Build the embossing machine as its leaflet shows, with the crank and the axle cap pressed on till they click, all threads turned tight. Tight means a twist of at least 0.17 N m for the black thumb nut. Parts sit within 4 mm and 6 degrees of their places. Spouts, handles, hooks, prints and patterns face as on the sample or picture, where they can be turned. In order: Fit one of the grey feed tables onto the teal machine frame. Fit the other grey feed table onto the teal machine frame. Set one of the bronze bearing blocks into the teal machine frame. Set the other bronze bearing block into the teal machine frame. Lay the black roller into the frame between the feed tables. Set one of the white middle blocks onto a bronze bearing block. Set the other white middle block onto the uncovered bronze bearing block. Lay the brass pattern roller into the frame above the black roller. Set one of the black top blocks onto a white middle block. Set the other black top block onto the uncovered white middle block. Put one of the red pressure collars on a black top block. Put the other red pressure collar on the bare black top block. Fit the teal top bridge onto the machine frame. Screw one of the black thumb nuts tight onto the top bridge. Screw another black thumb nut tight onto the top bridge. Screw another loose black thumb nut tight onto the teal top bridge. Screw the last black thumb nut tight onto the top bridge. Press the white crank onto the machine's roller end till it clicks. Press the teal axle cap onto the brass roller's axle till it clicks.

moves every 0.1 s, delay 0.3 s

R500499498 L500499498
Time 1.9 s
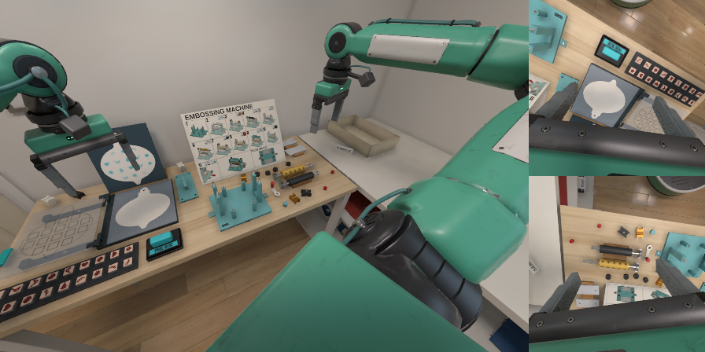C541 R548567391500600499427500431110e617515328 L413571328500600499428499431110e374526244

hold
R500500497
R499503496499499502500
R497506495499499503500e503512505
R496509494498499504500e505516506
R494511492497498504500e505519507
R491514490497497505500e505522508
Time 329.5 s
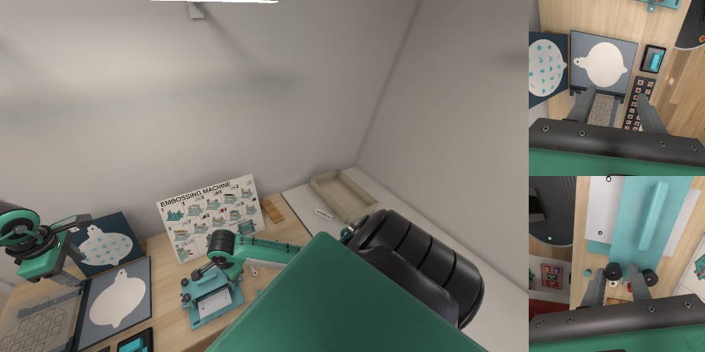C541 R471680319501600500417501555033e560649318 L377631303500600500543500410059e358544218

R501499499500444499500e499476538
R501499499500443500500
R501499499500444500500
R501499498500445499500
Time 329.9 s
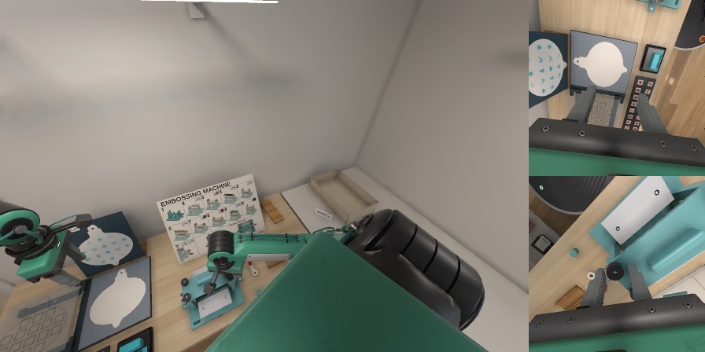C541 R471680319501600501402501479033e560641333 L377631303500600500543500410059e358544217

R500499498500444499500
R500500499500444500500
R501500499500444500500
R501499499500444499500
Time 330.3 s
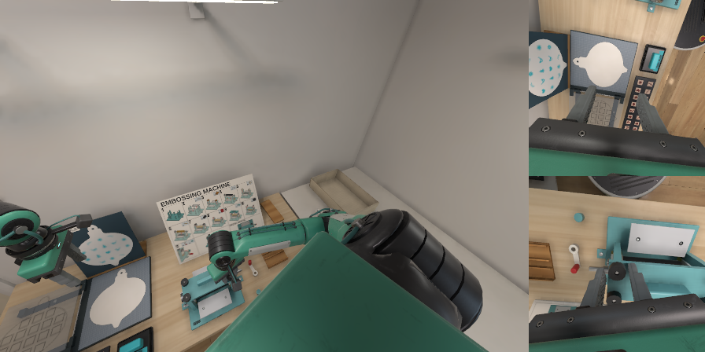C541 R471680319501600501440501420033e559631344 L377631303500600500543500410059e358544218

R500499499500444499500
R501499499500444500500
R501499499500444500500
R501499498500444500500
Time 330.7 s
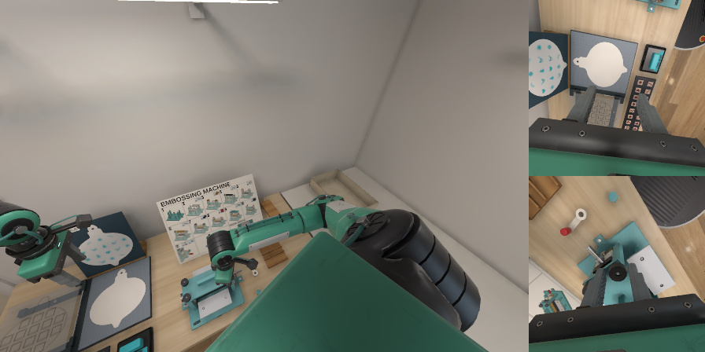C541 R471681319501600500527500404033e556623353 L377631303500600500543500410059e358544217

R500499499500444500500
R501499499500443500500
R501499499501444500500
R501499499501444500500
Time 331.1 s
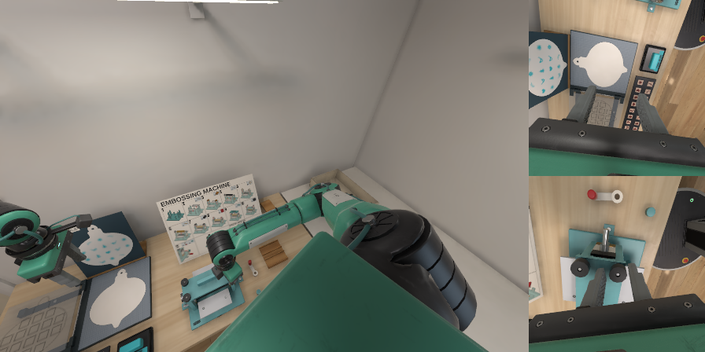C541 R471680319501600500589499454033e553616359 L377631303500600500543500410059e358544217

R500499499500444500500
R500499499500444499500
R501499499500444500500
R501499498500444500500e488481511
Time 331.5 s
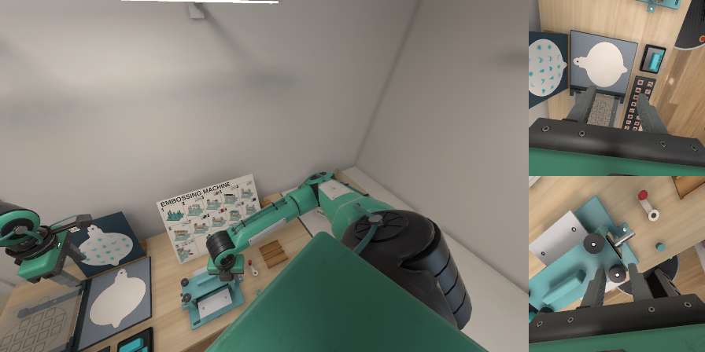C541 R471681319501600500597499524033e550609364 L377631303500600500543500410059e358544217

R501499499500444500500
R500499499500444500500
R500499499500444500500
R501500499500445500500
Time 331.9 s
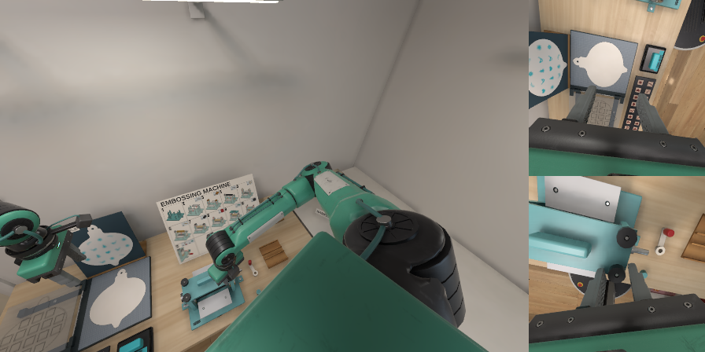C541 R471680319501600500549499587033e545601368 L377631303500600500543500410059e358544217

R501500499500457500500
R501499499500478500500
R501499499500494500500
hold
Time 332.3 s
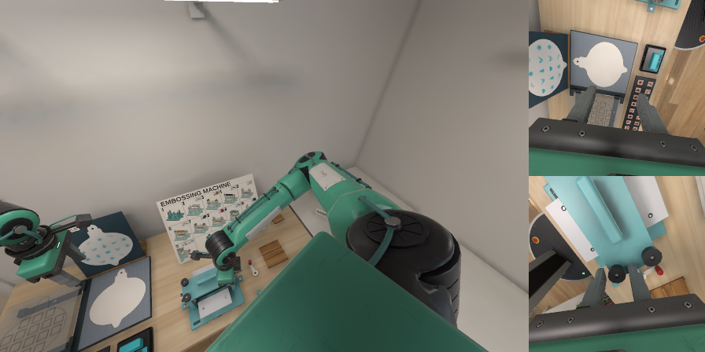C541 R471680319501600500473500596033e541594371 L377631303500600500543500410059e358544217

R501499499500500500467
hold
hold
hold
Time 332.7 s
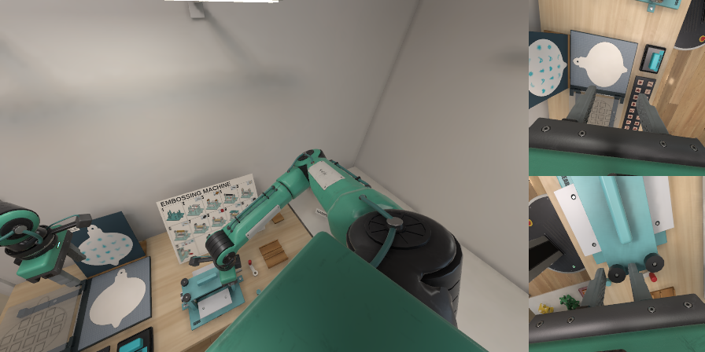C541 R471680319501600500471500596023e541594371 L377631303500600500543500410059e358544217

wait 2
R500499499500508500500
R500499499500517500500
R500499499500526500500
R500499499500534500500
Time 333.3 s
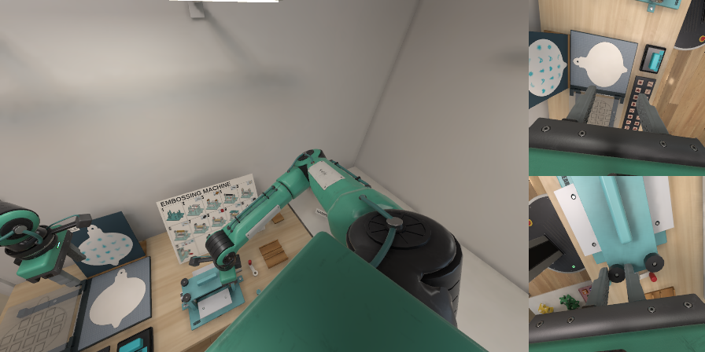C541 R471680319501600500478500598023e541594371 L377631303500600500543500410059e358544217

R500499499500544500500
R500499499500552500500
R500499499499556500500
R500499499499556500500
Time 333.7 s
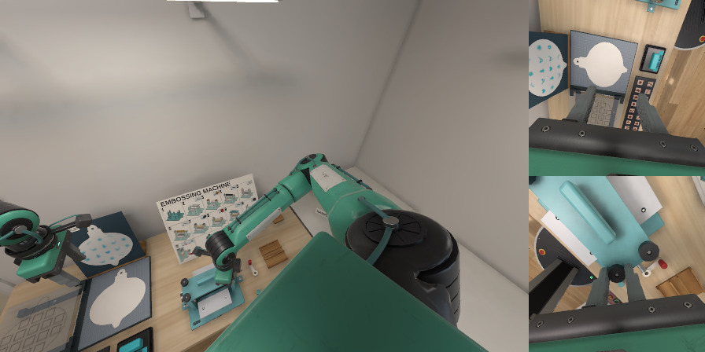C541 R471680319501600500523499597023e544599369 L377630303500600500543500410059e358544217

R500499500500556501500
R500499500500556501500
R500498500500556501500
R500498500500556501500e507514491
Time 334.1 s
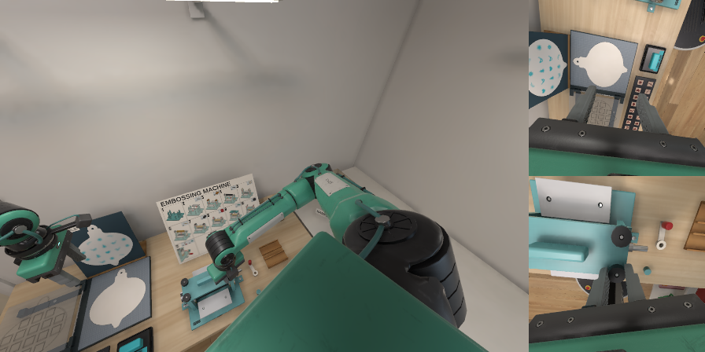C541 R471680319501600500591499541023e548606365 L377630303500600500543500410059e358544217

R499498500500556501500
R499498500500556501500
R499498500500556501500
R499498500500556501500
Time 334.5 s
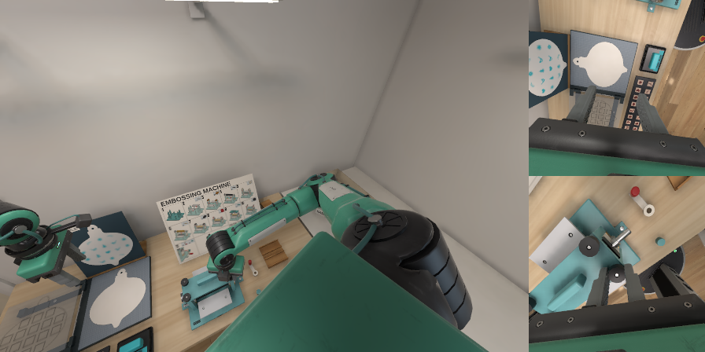C541 R471680319502600500596498471023e552613361 L377630303500600500543500410059e358544217

R499498500500556501500
R499498501500556501500
R499498501500556501500
R499498501500557501500e505516484
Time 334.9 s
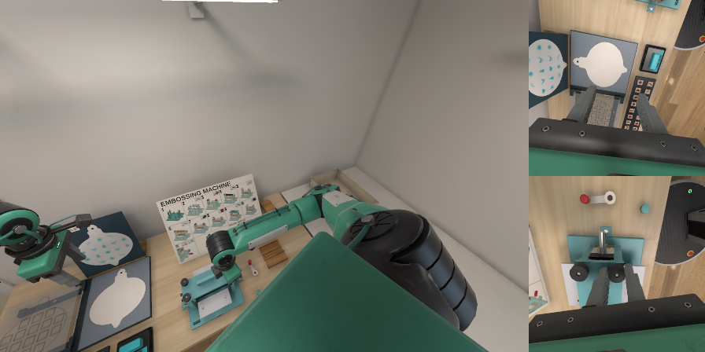C541 R471680319502600500544499410023e555621355 L377630303500600500543500410059e358544217

R499498501501556501500
R499498502501556501500
R499497502501556501500
R499497502501557501500
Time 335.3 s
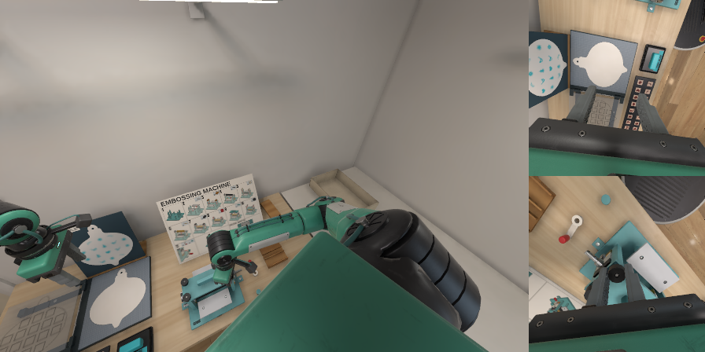C541 R471681319502600500456500410022e558628348 L377631303500600500543500410059e358544218

R499497502501556501500
R499497502501558501500e501520473
R500497502501558501500
R500497502501558501500
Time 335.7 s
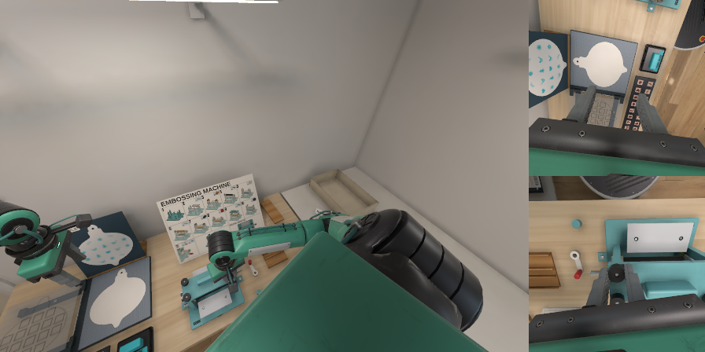C541 R471681319502600499408501460022e560637337 L377631303500600500543500410059e358544218

R500497501500559501500
R499497499500555502500e495520464
R497498498500536501500
R496498498
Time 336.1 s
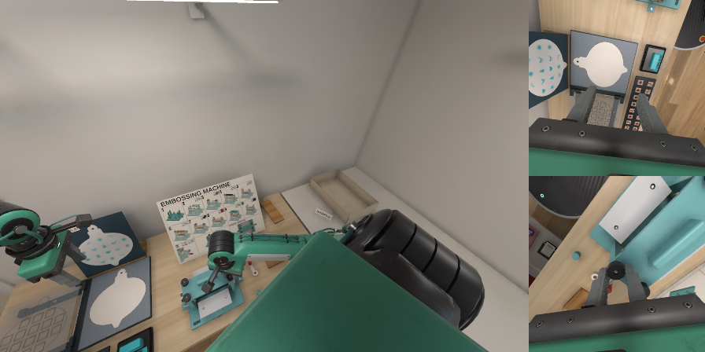C541 R472681319502600500413502549023e560646323 L377631303500600500543500410059e357544217

hold
hold
R496498499501501502511
hold
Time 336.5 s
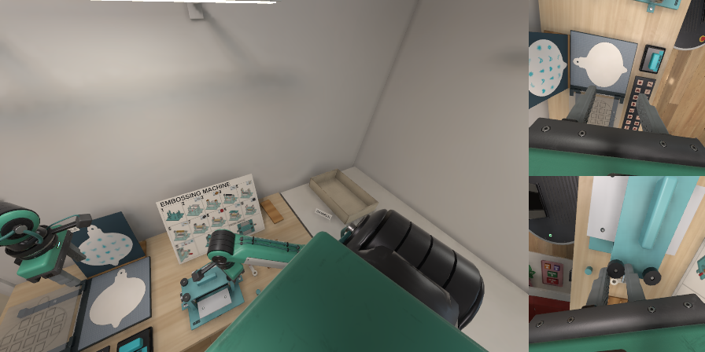C541 R471681320503600500424502565022e560649318 L377631303500600500543500410059e357544218

R496498498500501501500
hold
hold
R502495499501498500500
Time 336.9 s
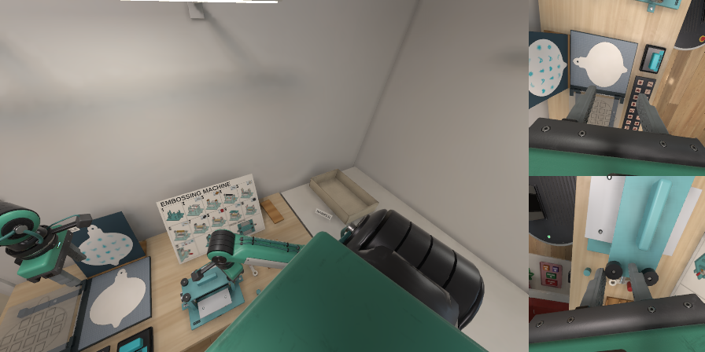C541 R471680319502600500425501566034e560649318 L377631303500600500543500410059e358544218

R502489499502496499500
R502482500503492498500e493492520
R503478501504488497500e492484533
R506480504506485496500e494477542
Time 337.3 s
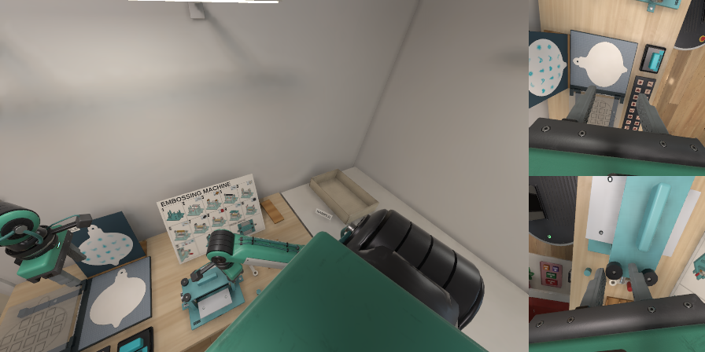C541 R471677319502600502422501563033e559649319 L377631303500600500543500410059e358544218

R508486504506483496500e497473543
R511494506507483496500e501470542
R513501507507483496505e505470537
R515506508507483497500e509476526
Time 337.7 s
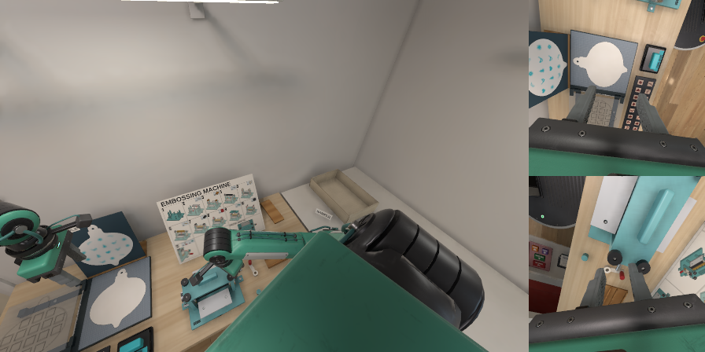C541 R473671321506599510412501547033e557640334 L377631303500600500543500410059e358544218

R514509508507483498500e512484515
R514510508507483498500e513488510
R514510508508483498500
R513510509508483499500
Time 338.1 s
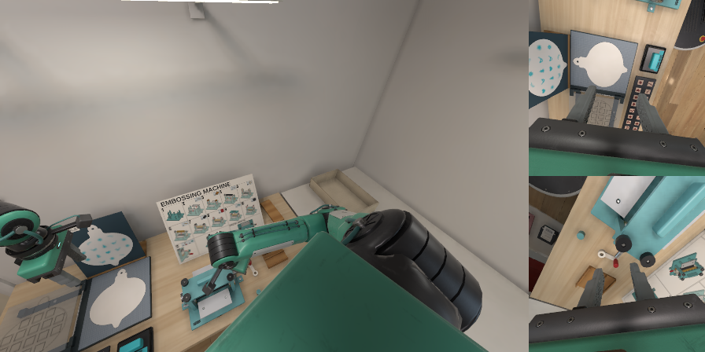C541 R479674325506597523402501520038e561630345 L377631303500600500543500410059e358544217

R512510509508483500500
R513509508508483500500
R513510508508483500500
R512512508508483501500
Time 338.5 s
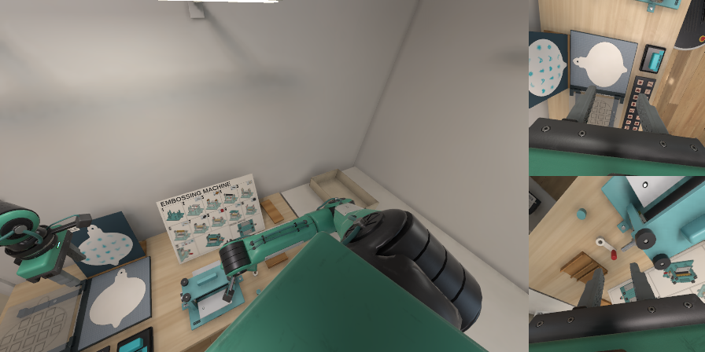C541 R484677329501594534400501498038e568625349 L377631303500600500543500410059e358544217

R511514507508483502500
R510517506507483502500
R508521506507483502500e516488502
R506526505507484503500e512491501
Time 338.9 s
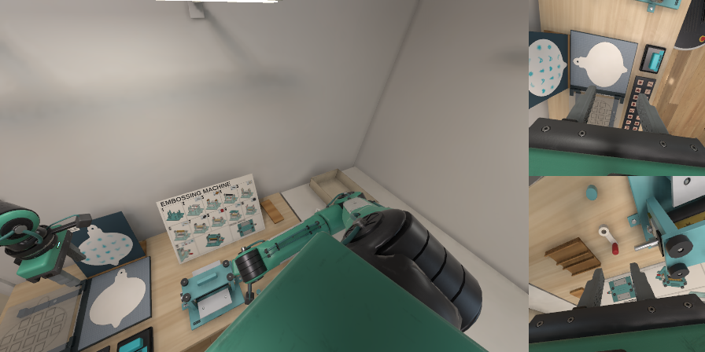C541 R489683333490590543404502473038e576619350 L377631303500600500543500410059e358544217

R505530503506485503500
R503528501505489503500
R501523500503492502500
R499515499502495501500
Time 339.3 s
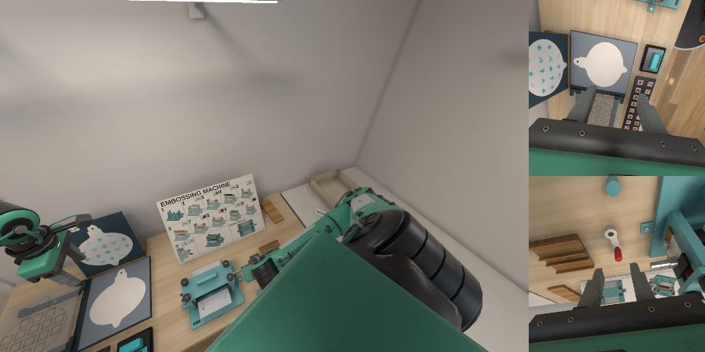C541 R492695335474584548414502450038e582616350 L377631303500600500543500410059e358544217

R499509499
hold
hold
hold
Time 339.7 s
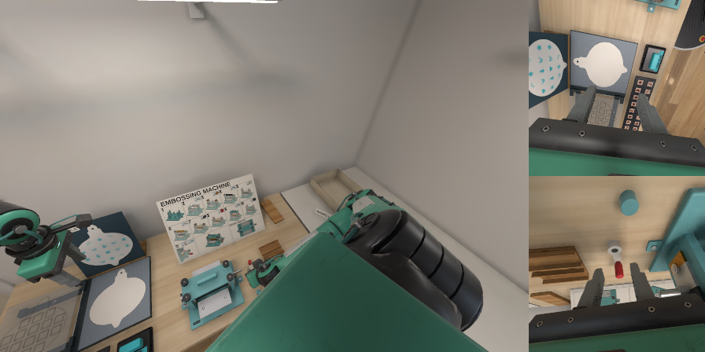C541 R492702335470582548417502444038e582618348 L377631303500600500543500410059e358544218

R501505499500500500496
R501511498
R501514498500501501500
R501514499
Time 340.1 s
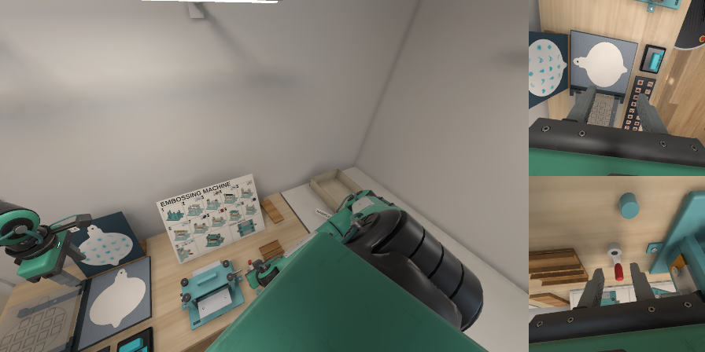C541 R492703335470583548417502445034e582618348 L377631303500600500543500410059e358544218

R501511499e494504500
R500507499e494502501
hold
R500500499
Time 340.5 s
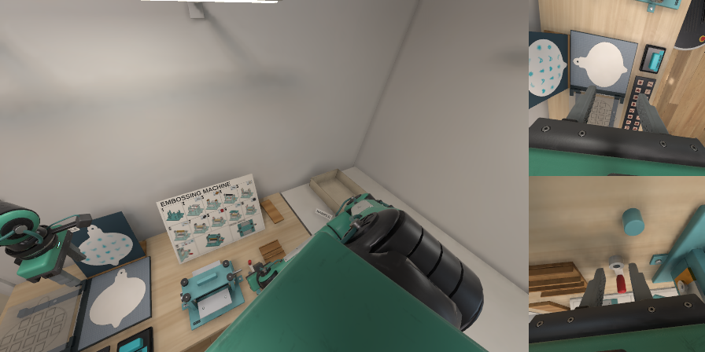C541 R492708335470582548416502445034e581620347 L377631303500600500543500410059e358544218

hold
R500499499500500500466
hold
hold
hold
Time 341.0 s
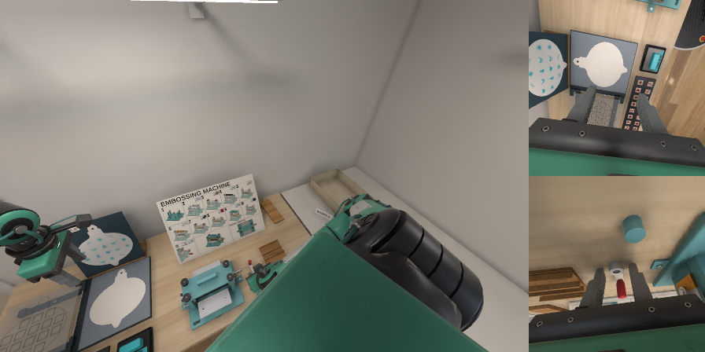C541 R492709335470582548416502445034e581621347 L377631303500600500543500410059e358544218

hold
hold
R501494499499502499500
R502487498497504498500
R502477498495506497500
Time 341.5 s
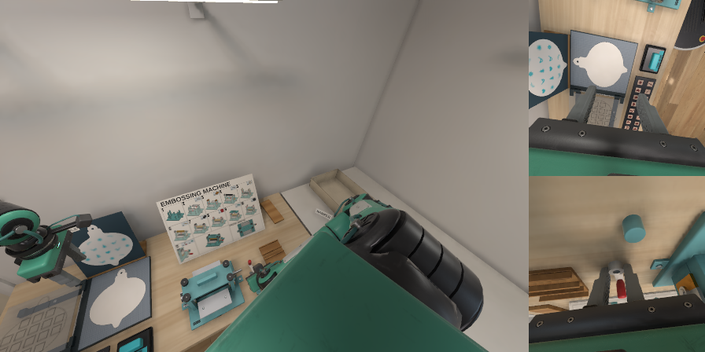C541 R492709335470582548416502445021e581621347 L377631303500600500543500410059e358544218

R503470498492509496500
R503468498490512495500
R503469498489514494500
R502473498488514495500e493492510
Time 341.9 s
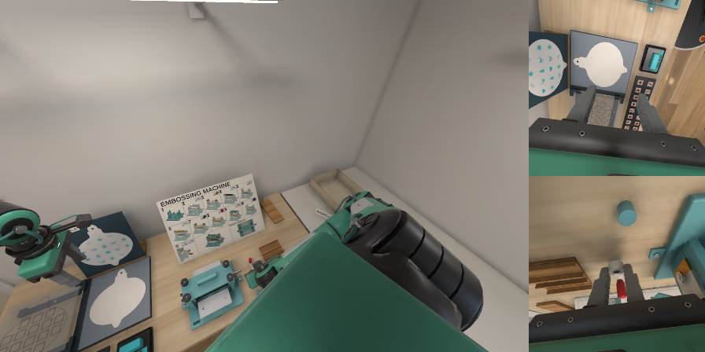C541 R493699335479588543411501455021e581618349 L377631303500600500543500410059e358544218

R502479497488514496500e494492509
R502484497488514497500
R502488497487514497500
R501491497487513498500
